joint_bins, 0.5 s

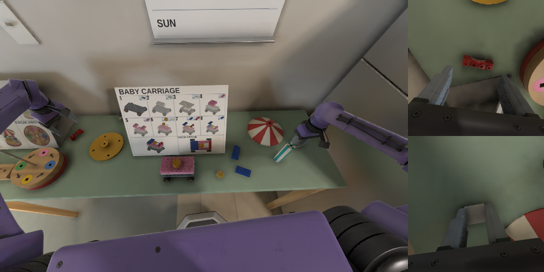R joints 135 88 28 102 -67 -87 37, 422 -492 19, 0 -1 -100, -4 100 -1, 31. L joints 103 47 45 43 94 83 -157, 607 565 77, 6 11 -99, -85 53 0, 76. Torso joints 693. Base. Camera 121 -9 617, 55 -7 -83, -12 -99 0

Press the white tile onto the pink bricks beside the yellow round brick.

125 88 142 139 157 127 130 53 128 128 128 127 128 128 128 205 128 128 128 128
